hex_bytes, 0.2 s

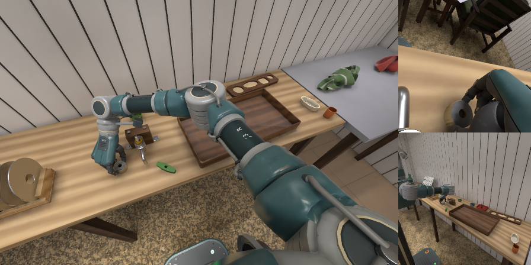R -292 550 271, 0 100 1, -23 1 -97, 21, tips 15 21 124, 15 72 125, 6 43 67, -10 41 60, -21 40 54. Base. Head -21 52. Camera 576, 0 79 61, 100 0 0

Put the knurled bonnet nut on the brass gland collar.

8087FD7D77FD8007C7EE08008008008008008008018017DD8018057EC7FF8077F1800800800800800
